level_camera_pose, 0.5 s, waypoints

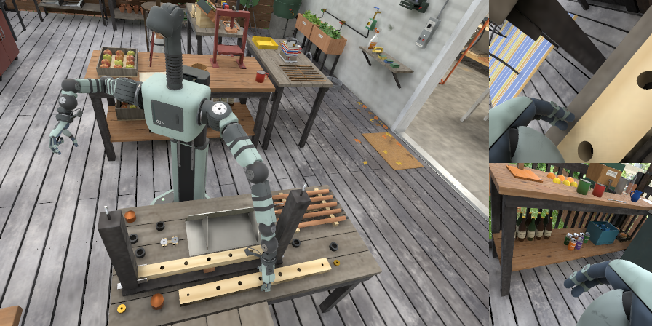R -662 855 885, 39 87 -31, -63 1 -77, 61, tips 13 2 105, 20 76 106, 5 76 105, -8 34 55. L 245 1135 489, -6 97 22, -26 -22 94, 74, tips 12 4 104, 20 -83 106, 5 -83 105, -8 -34 55. Base. Camera 1814, 10 68 73, 99 -15 0
R335714471539587469437501423061t500500500i500500500m500500500r500500500 L561784372494597522474478594074t500500500i500500500m500500500r500500500 B500500500

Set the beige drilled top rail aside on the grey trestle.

L561789373494598521474478594074t500499500i500501500m500501500
